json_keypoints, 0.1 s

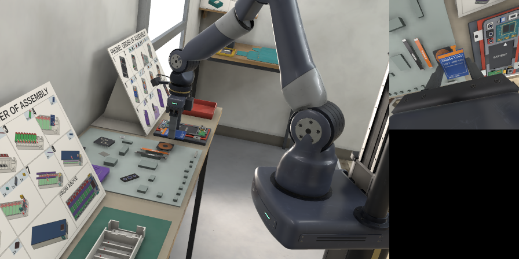R 364 -291 54, 1 1 -100, -34 -94 -1, 57. Base. Camera 589 927 584, -21 -90 -39, -98 17 14
{"arm": {"points": [362.1, -292.1, 173.8, 376.8, -254.9, 54.3, 350.3, -327.5, 53.4]}, "base": [0.0, 0.0, 0.000]}

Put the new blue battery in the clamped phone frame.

{"arm": {"points": [336.5, -338.1, 174.4, 349.9, -303.9, 54.6, 325.1, -372.0, 54.3]}}
